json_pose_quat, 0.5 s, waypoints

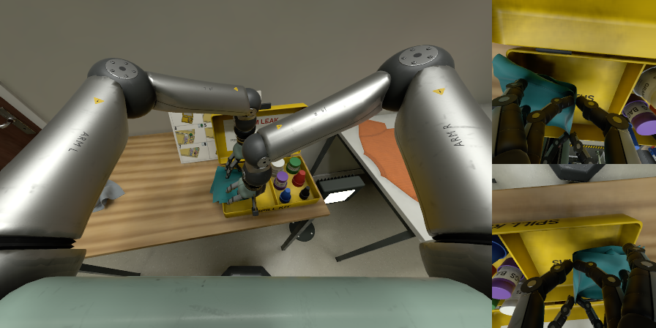R 428 -12 79, 23 7 -97, -18 98 3, 0, tips 0 -10 144, 23 80 144, 0 6 145, -23 80 144. L 539 4 83, -15 0 -99, 17 -98 -2, 0, tips 0 12 144, 23 -78 145, 0 -7 145, -23 -78 145. Base. Head 0 52. Camera 131 0 647, 61 0 -79, 0 -100 0
{"right": {"position": [0.428, -0.012, 0.079], "rotation": [0.119, -0.086, 0.989, 0.024], "gripper": 0.000, "thumb": [0.000, -0.010, 0.144], "index": [0.023, 0.080, 0.144], "middle": [0.000, 0.006, 0.145], "ring": [-0.023, 0.080, 0.144]}, "left": {"position": [0.539, 0.004, 0.083], "rotation": [0.005, -0.993, -0.088, 0.073], "gripper": 0.000, "thumb": [0.000, 0.012, 0.144], "index": [0.023, -0.078, 0.145], "middle": [0.000, -0.007, 0.145], "ring": [-0.023, -0.078, 0.145]}, "base": [0.000, 0.000, 0.000], "head": [0.002, 0.906]}

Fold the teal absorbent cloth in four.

{"right": {"position": [0.437, -0.057, 0.033], "rotation": [0.124, -0.088, 0.988, 0.023], "thumb": [0.000, -0.006, 0.142], "index": [0.023, 0.079, 0.145], "middle": [0.000, 0.001, 0.143]}, "left": {"position": [0.548, -0.041, 0.037], "rotation": [0.005, -0.994, -0.085, 0.070], "thumb": [0.000, 0.001, 0.139], "middle": [0.000, 0.009, 0.137]}, "base": [0.000, 0.001, 0.000]}
